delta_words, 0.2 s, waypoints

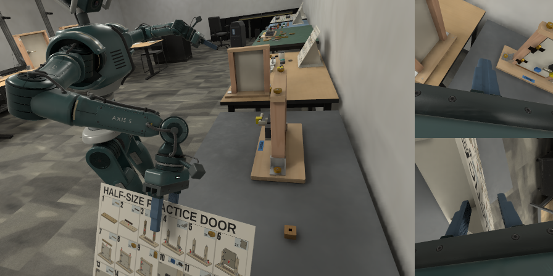R -160 415 397, -24 86 -46, -38 -52 -77, 45. L 8 207 1362, 82 57 -4, -4 -1 -100, 0. Base. Camera 1378, -7 48 88, 99 14 0

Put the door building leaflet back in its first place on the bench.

R up 1 close 40 L right 0 B500500500
